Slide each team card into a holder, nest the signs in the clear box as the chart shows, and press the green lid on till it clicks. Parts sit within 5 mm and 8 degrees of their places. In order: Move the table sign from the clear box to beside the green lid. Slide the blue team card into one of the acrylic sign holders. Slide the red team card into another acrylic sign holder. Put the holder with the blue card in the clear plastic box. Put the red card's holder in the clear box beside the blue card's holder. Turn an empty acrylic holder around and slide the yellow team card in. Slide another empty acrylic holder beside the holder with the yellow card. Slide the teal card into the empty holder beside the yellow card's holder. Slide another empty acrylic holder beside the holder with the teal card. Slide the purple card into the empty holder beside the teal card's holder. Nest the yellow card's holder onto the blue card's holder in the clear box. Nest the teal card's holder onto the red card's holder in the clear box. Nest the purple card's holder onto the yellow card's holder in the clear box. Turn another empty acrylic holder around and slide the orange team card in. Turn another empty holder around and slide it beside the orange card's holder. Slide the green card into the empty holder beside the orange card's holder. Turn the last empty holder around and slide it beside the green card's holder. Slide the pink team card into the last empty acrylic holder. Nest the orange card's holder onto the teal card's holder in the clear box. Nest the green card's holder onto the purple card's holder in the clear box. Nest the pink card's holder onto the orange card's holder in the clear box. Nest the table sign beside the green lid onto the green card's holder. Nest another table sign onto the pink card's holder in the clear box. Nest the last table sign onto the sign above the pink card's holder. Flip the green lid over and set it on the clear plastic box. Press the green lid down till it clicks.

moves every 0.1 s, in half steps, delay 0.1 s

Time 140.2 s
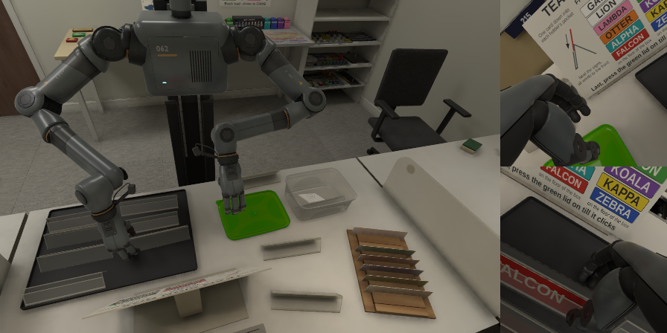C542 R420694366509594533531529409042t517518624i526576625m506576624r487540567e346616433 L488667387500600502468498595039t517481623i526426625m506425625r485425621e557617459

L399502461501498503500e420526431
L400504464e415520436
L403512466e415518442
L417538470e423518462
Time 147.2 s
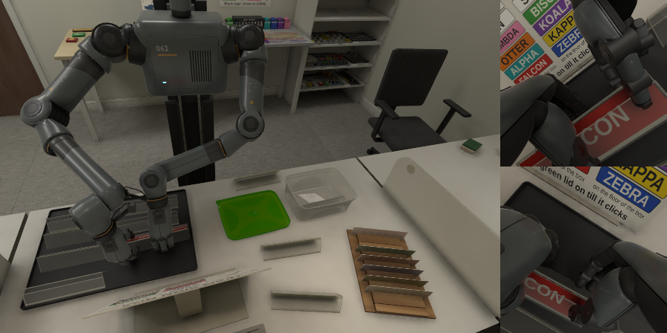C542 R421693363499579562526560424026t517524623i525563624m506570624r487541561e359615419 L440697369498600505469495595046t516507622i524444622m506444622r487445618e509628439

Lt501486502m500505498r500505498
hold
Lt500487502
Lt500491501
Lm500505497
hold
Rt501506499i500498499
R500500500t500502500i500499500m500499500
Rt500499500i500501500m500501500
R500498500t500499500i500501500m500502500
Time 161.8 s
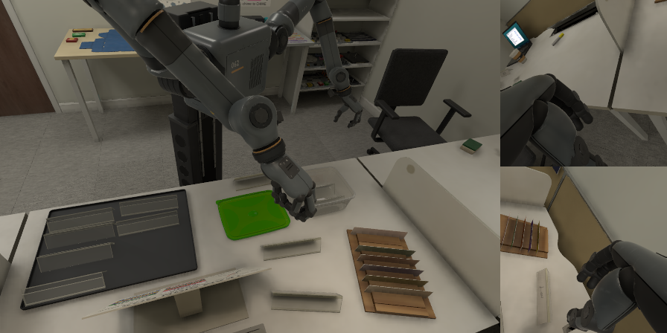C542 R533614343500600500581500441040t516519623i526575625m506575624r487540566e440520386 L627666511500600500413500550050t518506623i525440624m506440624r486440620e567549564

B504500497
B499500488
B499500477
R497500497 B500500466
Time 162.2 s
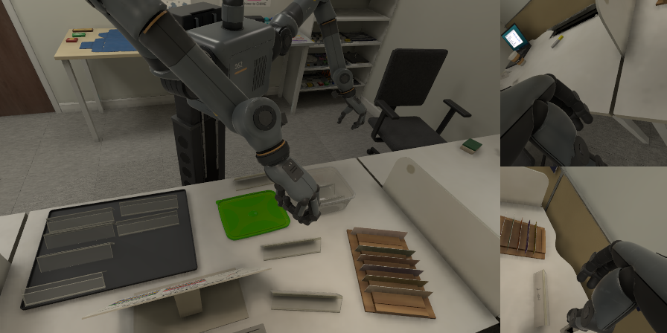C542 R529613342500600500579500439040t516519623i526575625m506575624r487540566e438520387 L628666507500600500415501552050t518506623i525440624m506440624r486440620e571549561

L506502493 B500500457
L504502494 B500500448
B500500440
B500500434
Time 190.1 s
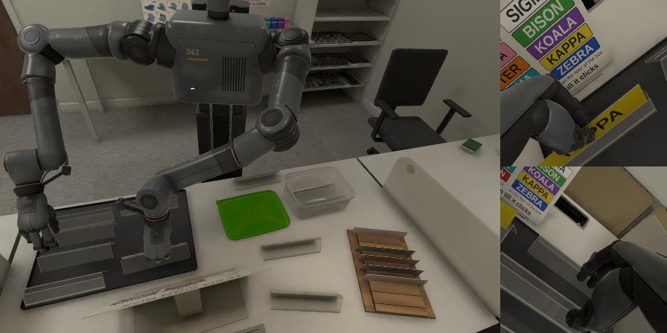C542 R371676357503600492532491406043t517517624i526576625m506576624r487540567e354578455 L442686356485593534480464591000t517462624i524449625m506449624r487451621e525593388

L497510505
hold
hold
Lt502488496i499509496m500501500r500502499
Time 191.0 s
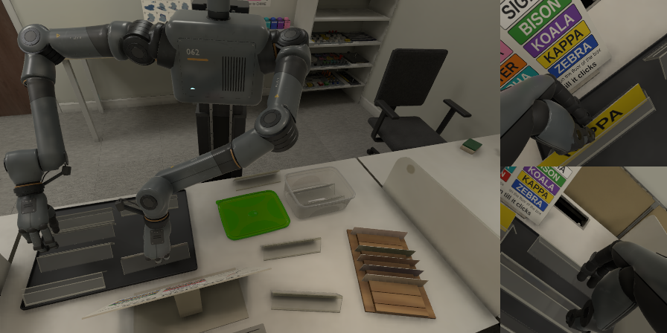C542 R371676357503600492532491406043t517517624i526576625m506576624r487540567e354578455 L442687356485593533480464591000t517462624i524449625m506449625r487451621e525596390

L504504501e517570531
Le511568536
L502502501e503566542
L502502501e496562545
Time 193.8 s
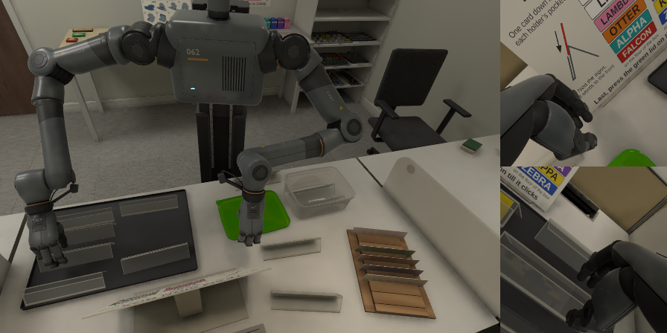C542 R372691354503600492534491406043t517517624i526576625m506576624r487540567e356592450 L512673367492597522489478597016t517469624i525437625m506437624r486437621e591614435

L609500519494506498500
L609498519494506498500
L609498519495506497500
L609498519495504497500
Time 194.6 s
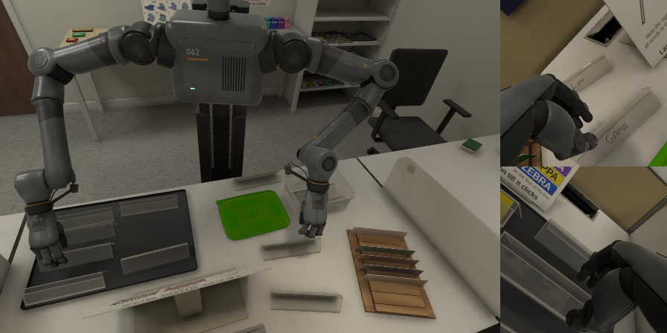C542 R372691354503600492534491406043t517517624i526576625m506576624r487540567e356592450 L559673375496599513497487599016t517469624i525437625m506437624r486437621e610577458

L609500519494504498500
L609500519494506498500
L607500518494506498500
L607502518494506498500
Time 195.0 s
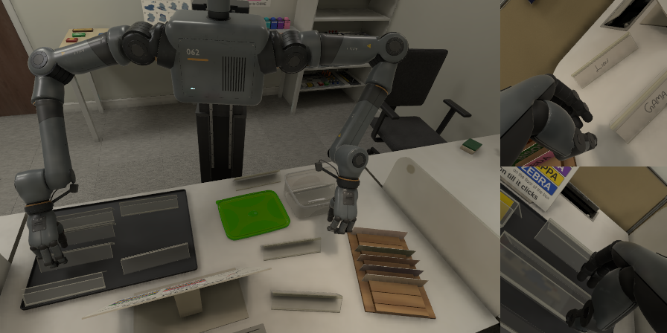C542 R372691354503600492534491406043t517517624i526576625m506576624r487540567e356592450 L583673378497600509501491600016t517469624i525437625m506437624r486437621e609562461

L605508518494506498500
L605514519494506498500
L606522520494504498500
L606528520494504498500
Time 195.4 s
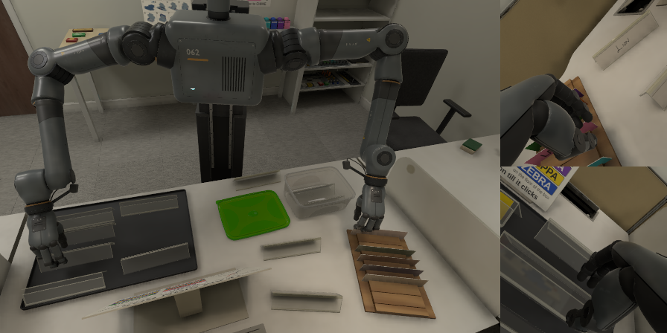C542 R372691354503600492533491406043t517517624i526576625m506576624r487540567e356592450 L606675382499600504505496600016t517469624i525437625m506437624r486437621e609565468

L599528516494504498500
L585526514497504497500
L560518508497502497500
L528508503
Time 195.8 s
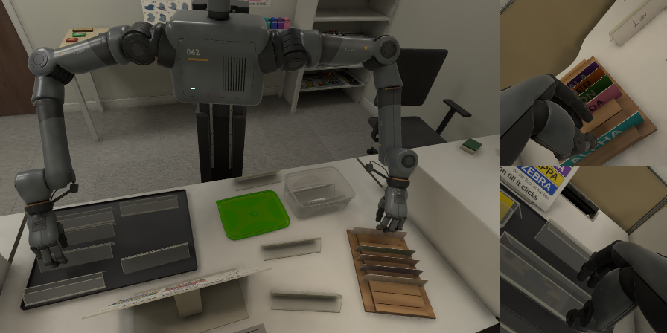C542 R372691354503600492534491406043t517517624i526576625m506576624r487540567e356592450 L626681385500600501508499600016t517469624i525437625m506437624r486437621e609574470

hold
hold
hold
hold
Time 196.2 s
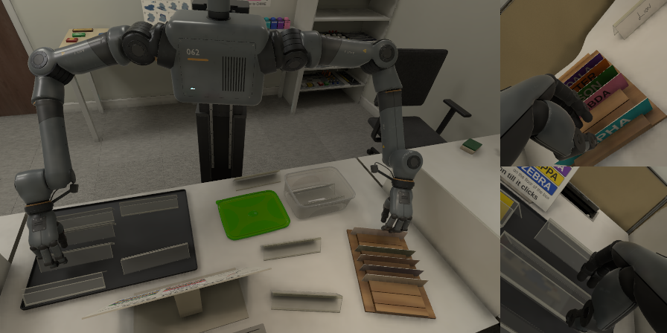C542 R372691354503600492534491406043t517517624i526576625m506576624r487540567e356592451 L628681385500600500508500600016t517469624i525437625m506437624r486437621e609574471

hold
L501500498
hold
hold
hold
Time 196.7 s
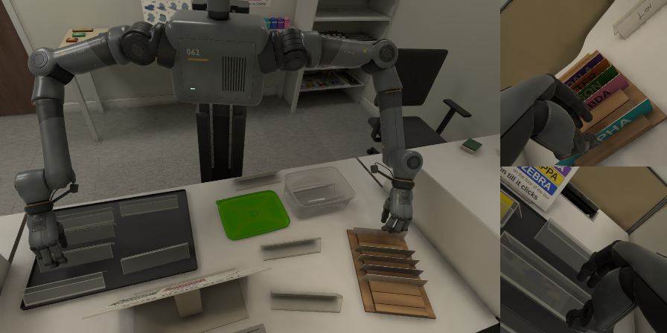C542 R372691354503600492533491406043t517517624i526576625m506576624r487540567e356592451 L628681385500600500508500600016t517469624i525437625m506437624r486437621e609574470

Rt500505500i499494500m500495500
hold
Rt500505500i499494500m500495500
Rt500504500i499494500m500495500
Rt500504500i499494500m500495500
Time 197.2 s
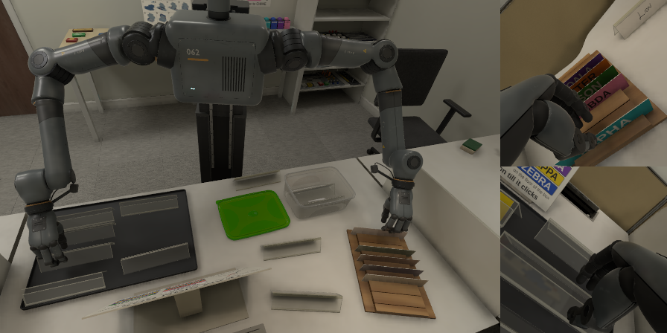C542 R372691354503600492534491406032t517522624i526570625m506571624r487540567e356592451 L628681385500600500508500600016t517469624i525437625m506437624r486437621e609574470

Rt500504500i499493500m500495500
Rt500505500i499493500m500495500
Rt500505500i499493499m500495500
Rt500505500i499493499m500495500
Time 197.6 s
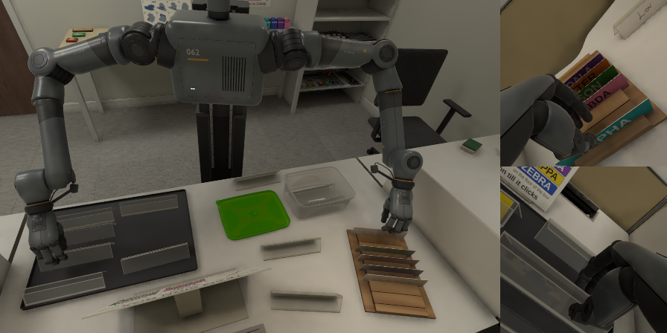C542 R372691354503600492534491406019t517527624i525561625m506564624r487540567e356592451 L628681385500600500508500600016t517469624i525437625m506437624r486437621e609574470

Rt500500499i500498499m500495500
Rt500500499m500495500
Rm500495500
Rt500502500m500500499
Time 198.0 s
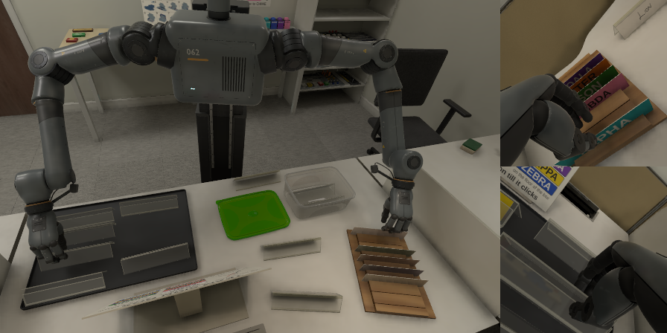C542 R372691354503600492533491406016t517527623i525560625m506559625r487540567e356592451 L628681385500600500508500600016t517469624i525437625m506437624r486437621e609574470

Rt501507499i500497499m500499499r500500499
Rt501509498r500500497
Ri500497499m500497499
R515500506t500506499i500496499r500500497 L500512500500498500500
R544500514 L500534500499496502500
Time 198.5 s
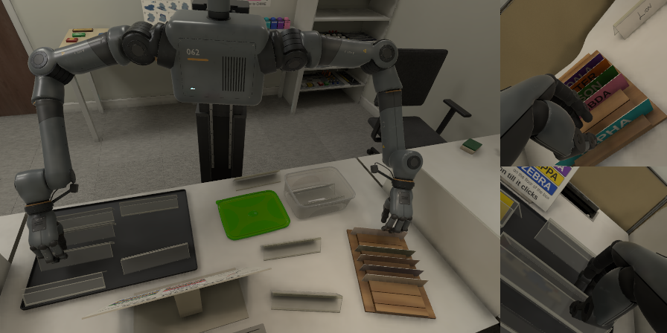C542 R372691354503600492533491406014t517529623i525559624m506559624r487540564e357593452 L628682385501600500508500600016t517469624i525437625m506437624r486437621e609575470

R565500521r500501498 L500546500499496502500
R572500523 L498544499
R574500524 L498530499
R572500523t501507499m500496499r500500499 L500514500
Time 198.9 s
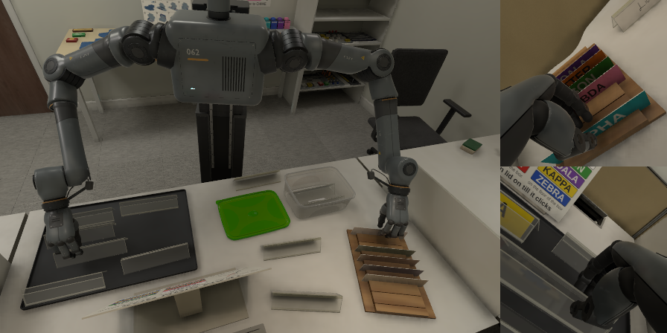C542 R386691358503600492534492406013t516529623i525558624m506558624r487541562e361604462 L627691385499600500506500600016t517469624i525437625m506437624r486437621e609583470

R570500523500502500500
R573500521
R575500522
R574500524
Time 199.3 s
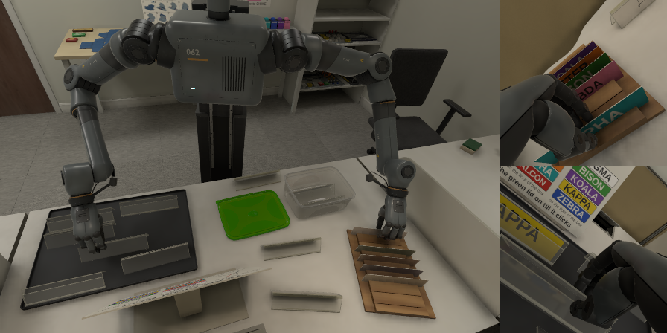C542 R402691363503600492533492406012t516529624i525558624m506558625r487541561e368615469 L627691385500600500506500600016t517469624i525437625m506437624r486437621e609584470

R572500523
R572500523t501507498i500496499m500496498
R573500521
R569500520
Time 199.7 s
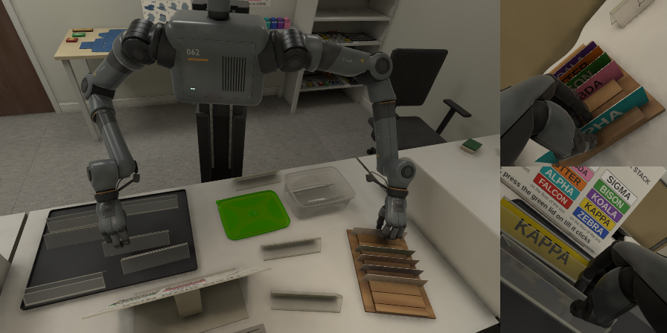C542 R418691368503600492533492406011t517530624i524558624m506557624r487541561e376623474 L627691385500600500506500600016t517469624i525437625m506437624r486437621e609584470

R554500516
R525502509500502500500
hold
hold
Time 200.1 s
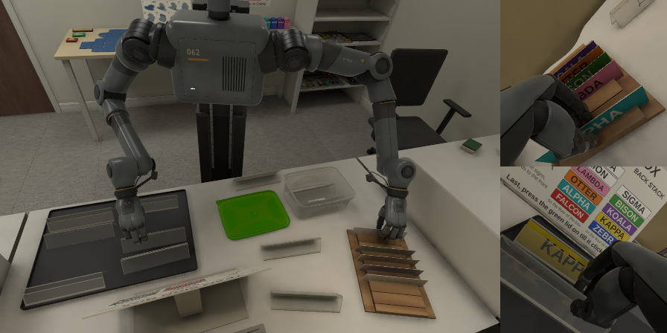C542 R427691371502600492532492406010t517531623i524557624m506557624r487541561e381626476 L627692385500600500506500600016t517469624i525437625m506437624r486437621e609584470

Rt501504499m500497499 Lt500496500i500504500m500503500r500503500
Rt500501500i500499500m500499500 Lt500494500i499506500m500505500r501506500
Rt500499500i500501500m500501500 Lt500494500i499506500m500505500
Rt500499500i500501500m500502500 Lt500494500i499507500m500505500r501506500
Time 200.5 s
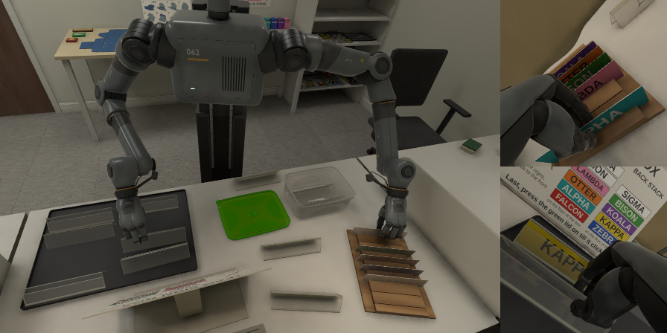C542 R427691371503600492532492406011t517530623i524558624m506557624r487541561e381626476 L627691385500600500506500600008t517465624i525441625m506441625r486441621e609584470

Rt500498500i500502500m500502500 Lt500495500i499507500m500505500r501506500
Rt500497500i500503500m500503500 Lt500495500m500505500
R500500500t500494500i501508500m500507500r500500501 Lt500498499i500503499m500500499r500505499
Rt500489500i501514500m500513500r500499503 Lt501493497i500505498m500500499r500502499
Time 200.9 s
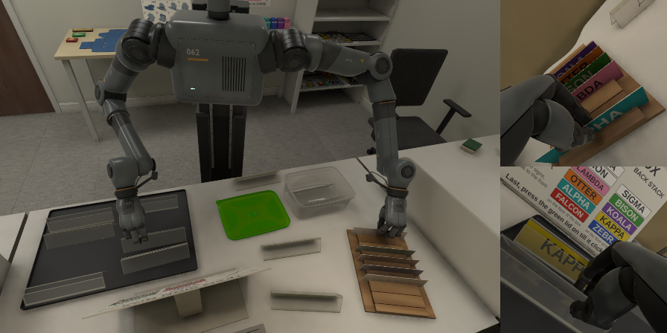C542 R427691371503600492532492406017t517527623i525561624m506560624r487541561e381626476 L627691385500600500506500600000t517462625i524447626m506446625r487447622e609584470

Rt500489500i501514500m500514500r500499504 Lt501488495i500506497m500501499r500503499
Rt500494500m500510500r500500504 Lt502486495i500505497m500502499r500502499
Rr500500503
hold
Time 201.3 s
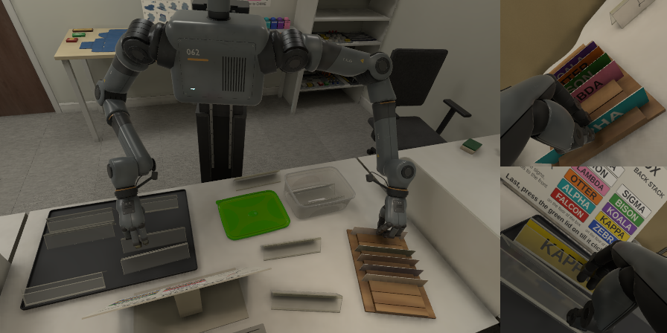C542 R427691371503600492532492406042t517517623i526576624m506575624r487540565e381626476 L627691385500600500506500600000t517462624i524449625m506447623r487448621e609584470

L499494502
L499470502
R500494500 L500442500
R498468501 L490426497500498500500
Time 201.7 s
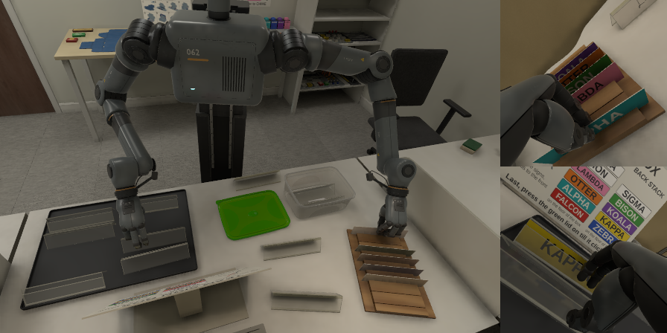C542 R427691371503600492532492406043t517517623i526576624m506576624r487540566e381626476 L628687385500600500506500600000t517462624i524449625m506447623r487448621e609578471

R491444502 L474428495502498501500
R467442501 L438450494504498501500
R439452504 L406472489506498502500
R414472506 L390482487508498502500
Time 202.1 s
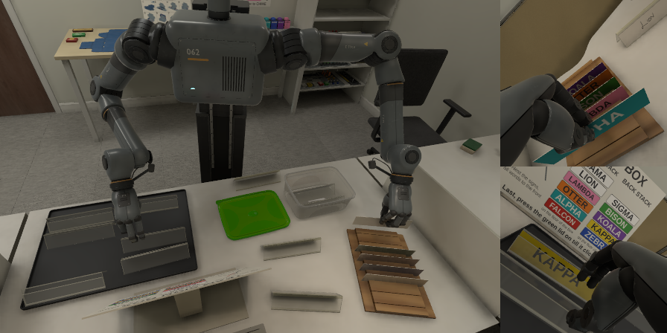C542 R422681371503600492532492406043t517517623i526576624m506576624r487540566e373618478 L619674384500600502503498600000t517462624i524449625m506447623r487448621e609564470

R401488507 L388484487508498502500
R397496508 L389486489508496502500
R395496507 L392484488508496502500
R395496507 L393484488508496502500
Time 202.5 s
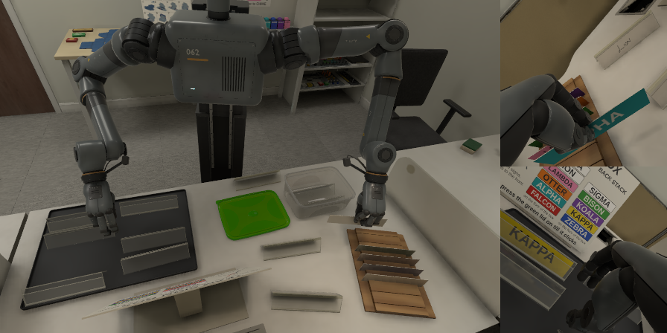C542 R401678373503600492532492406043t517517623i526576624m506576624r487540566e363602480 L595671382498600507501493600000t517462624i524449625m506447623r487448621e608557462

R396498510 L395484489506496502500
R396498510 L393488490508496502500
R398496508 L393492490508496502500e508574494
R409496507 L389496489508496502500
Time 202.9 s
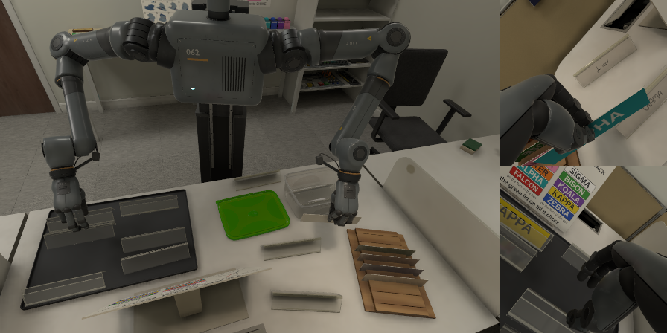C542 R378677375503600492532491406043t517517623i526576624m506576624r487540566e355581474 L571668380497599513498487599000t517462624i524449625m506447623r487448621e610567461

R424498505 L390498487508496500500
R456500503 L390500487508498500500
R484498500 L390500487508498502500
L389500489506496502500
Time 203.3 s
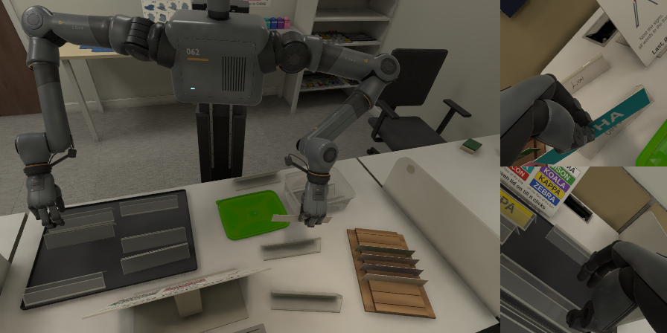C542 R366676375503600492532491406043t517517623i526576624m506576624r487540566e354568465 L547667377496598519497481598000t517462624i524449625m506447623r487448621e607591455

L391502490506496502500
L389502489508496502500e446588430
L392500488508496502500i500503498e439574426
L392500488508496502500e428568427
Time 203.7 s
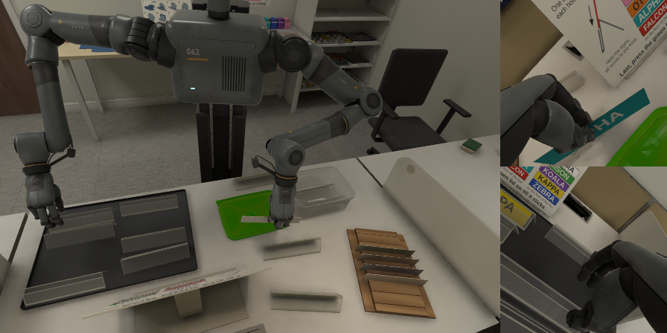C542 R365676376503600492532492406043t517517623i526576624m506576624r487540566e354568465 L523667375494597524494476597000t517462624i524449625m506447623r487448621e596611441

L390502487508496502500e422560428
L389502489508496502500e416550428
L389500489508496502500e412540433
L389500489506496502500
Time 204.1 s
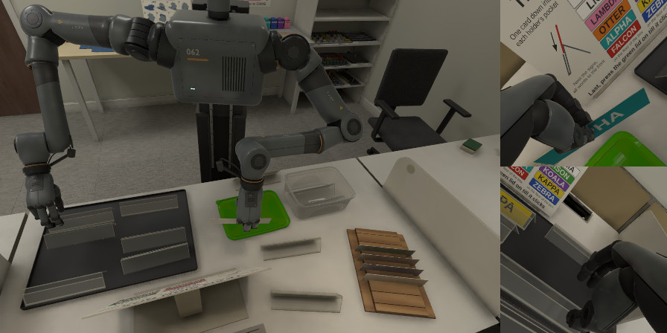C542 R365676376503600492532492406043t517517623i526576624m506576624r487540566e354568465 L499667373492595530492470595000t517462624i524449625m506447623r487448621e578622425

L392500488506496502500
L392504488508496502500
L389508489508496502500
L391514490506496502500e403502462
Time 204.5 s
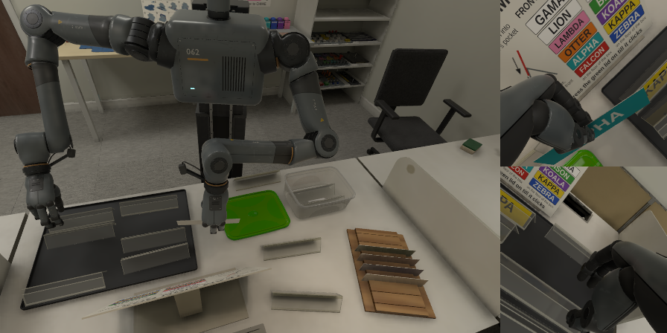C542 R365676376503600492532492406043t517517623i526576624m506576624r487540566e354568465 L475668371491593535489464593000t517462624i524449625m506447623r487448621e557627415

L391518490505496503500e402496466
L392520488505496503500e401492474
R502500501 L395520489507496504500e400488480
L406516489505496503500
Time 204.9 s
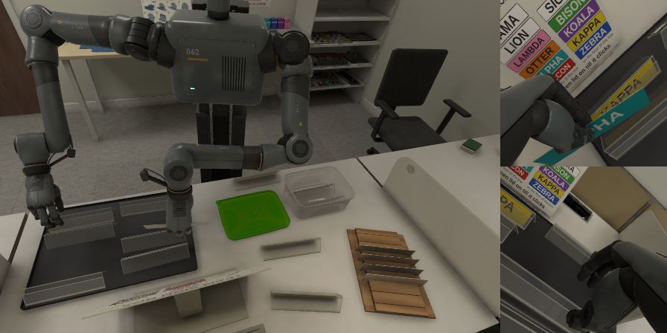C542 R365676376503600492532492406043t517517623i526576624m506576624r487540566e354568465 L451672369489591540487459590000t517462624i524449625m506447623r487448621e535625409

L424514490503496503500
L454508494501498502500
hold
hold
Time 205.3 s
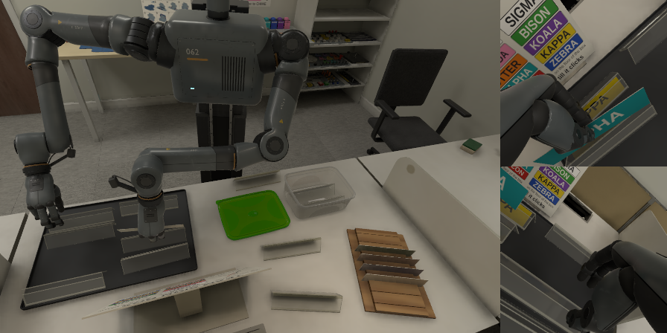C542 R365676376503600492532492406043t517517623i526576624m506576624r487540566e354568465 L437674368488590542486456589000t517462624i524449625m506447623r487448621e524622408

hold
hold
hold
L496508507498496499500e501498498
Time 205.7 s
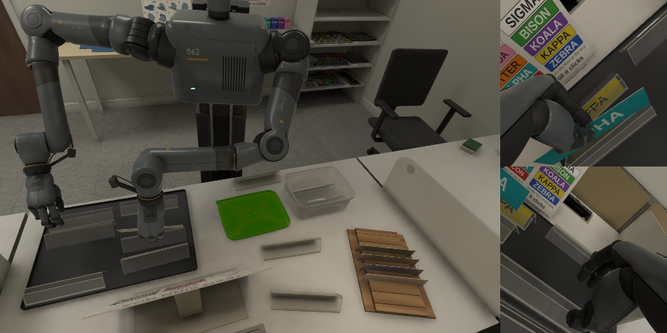C542 R366676376503600492532492406043t517517623i526576624m506576624r487540566e354568465 L437674368487590542486457589000t517462624i524449625m506447623r487448621e524622408

L494516513496490499500e499498498
L496520515496488499500e498500499
L496520514497488497500e498500501
L498520508e496500501
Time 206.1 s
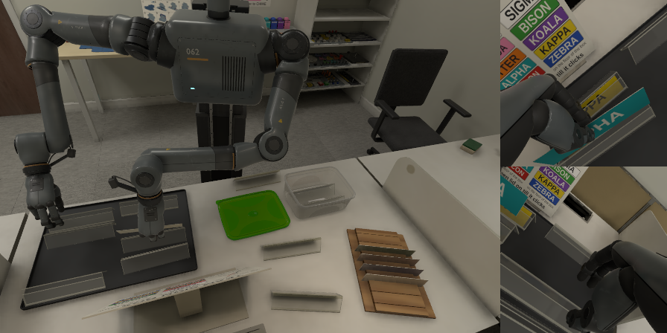C542 R366676376503600492532492406043t517517623i526576624m506576624r487540566e354568465 L436677370485591539480459589000t517462624i524449625m506447623r487448621e524622408

L499520502500498500500
L501518496
L501514496
L501510498
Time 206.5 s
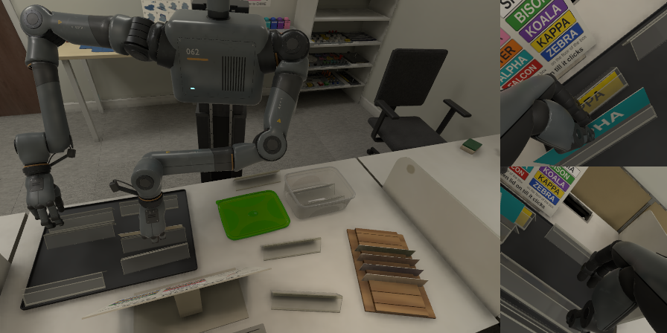C542 R366676376503600492532492406043t517517623i526576624m506576624r487540566e354568465 L436681370485591538477459588000t517462624i524449625m506447623r487448621e523622408

L502508499
L500508500e501498496
L499508502e502494492
L499508504e503492490
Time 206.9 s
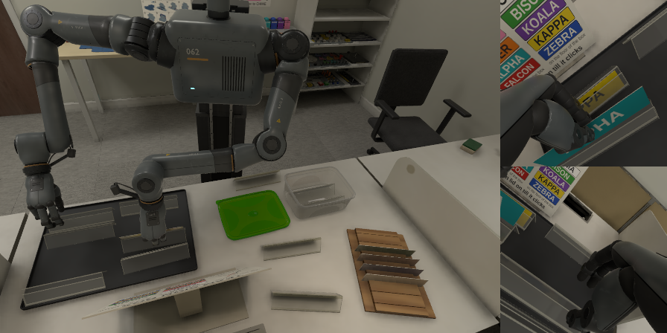C542 R366676376503600492532492406043t517517623i526576624m506576624r487540566e354568465 L436683370485591538478459588000t517461624i524449625m506447623r487448621e523622407

L499508504e502492492
L498510506e501496496
L500510508
L499508512
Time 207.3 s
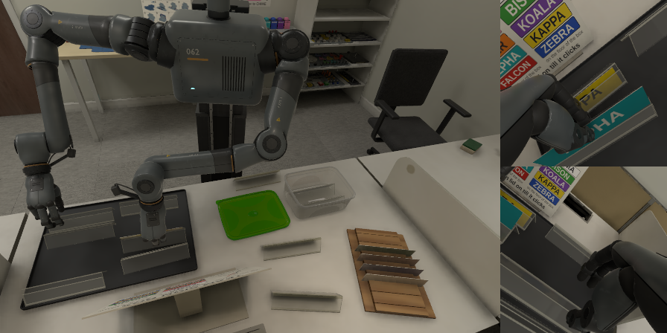C542 R366676376503600492532492406043t517517623i526576624m506576624r487540566e354568465 L435686371485591538478459589000t517461624i524449625m506447623r487448621e523621407

L497504512
L498502506
hold
L500500500
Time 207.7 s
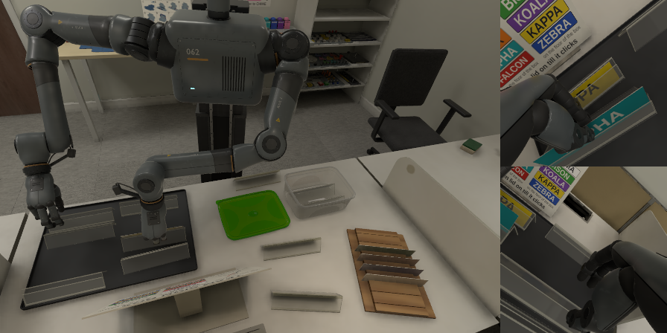C542 R366676376503600492532492406043t517517623i526576624m506576624r487540566e354568465 L435687373485591538478459589000t517461624i524449625m506447623r487448621e523622407

hold
hold
hold
L499500502
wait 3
Lt502493498i500501500r500501500
Lt500501500i500499500r500501500
Lm500499500r500499500
Lt500502500i500499500m500498500r500498500
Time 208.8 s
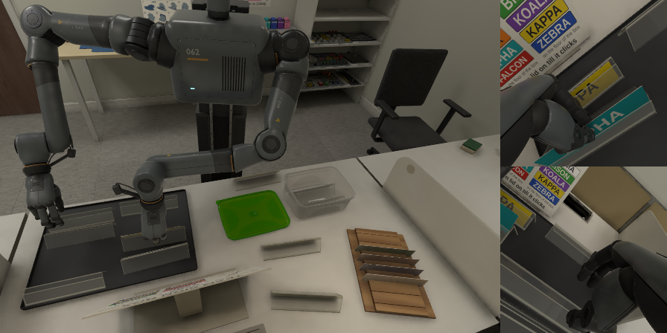C542 R366676376503600492532492406043t517517623i526576624m506576624r487540566e354568465 L435687373485591538478459589000t517464624i524449625m506447623r487448621e523622407

Lt500501500i500497501m500497500r500497500
Lt500501499i500495501m500496500r500497500
Lt500507500i501486501m500491501r499490500
Li501487499m500493501r499492499
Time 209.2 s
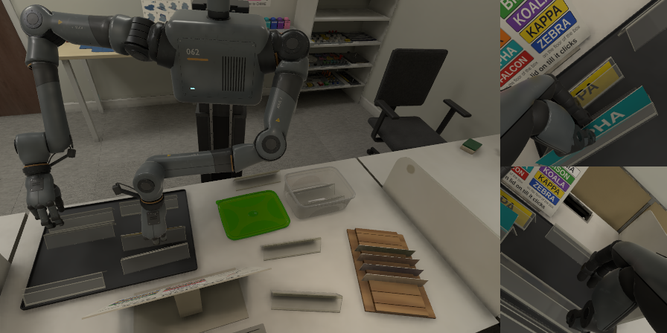C542 R366676376503600492532492406043t517517623i526576624m506576624r487540566e354568465 L435687373485591538478459589007t517466624i524445626m506441623r487443621e523622407

Lt500503500i501490500m500496501r499494500
Li500497499r500498500
hold
hold
Li500501500
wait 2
R504522491 L500498500
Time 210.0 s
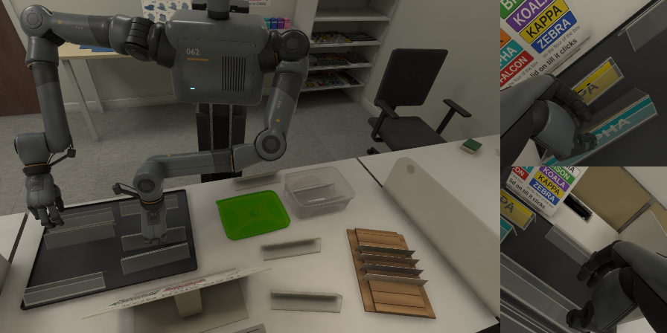C542 R366676376503600492532492406043t517517623i526576624m506576624r487540566e354568465 L435687373485591538478459589016t517470624i525437625m506437624r486437621e523622407

R508544484500498500500 L500496500
R510552484500496500500 L500496500
R507552489
R503546495500498500500 L502498501
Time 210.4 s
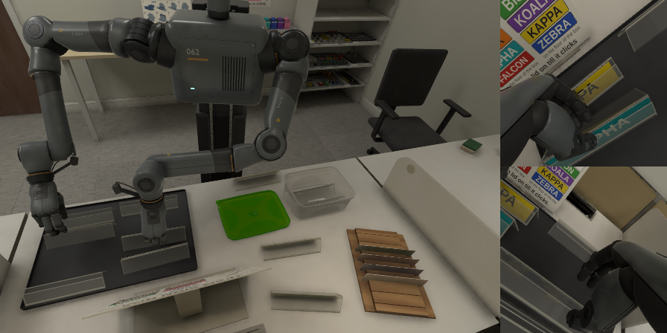C542 R367685373503600492534492406043t517517623i526576624m506576624r487540566e354578462 L435686373485591538478459589016t517470624i525437625m506437624r486437621e523622407

R502536499 L504494499
R502520501 L512480493
L528468487498502499500
L562472492496504499500
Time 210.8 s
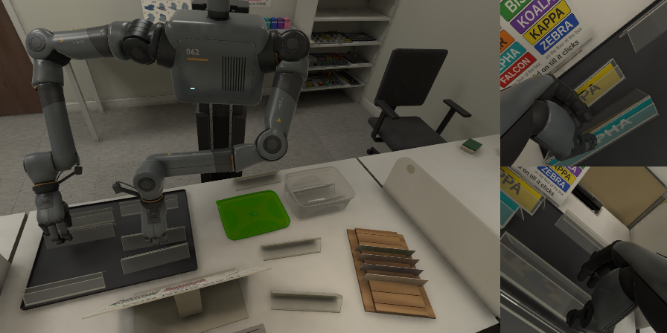C542 R367692373503600492534492406043t517517623i526576624m506576624r487540566e354582460 L437683372485591538478459589016t517470624i525437625m506437624r486437621e527621406

L595484500494504498500
L611490504492506498500e610504506
L614490506492506498500e611496511
L612490507492506498500e608492520
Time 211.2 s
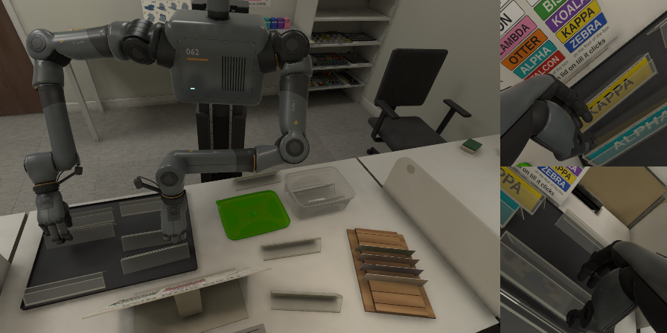C542 R367691373503600492534492406043t517517623i526576624m506576624r487540566e354582460 L457679371487593533481465592016t517470624i525437625m506437624r486437621e549622408

R498500499 L612490507493506496500e605486526
L612490505493506496500
L612490505495506497500
L611490505494506498500
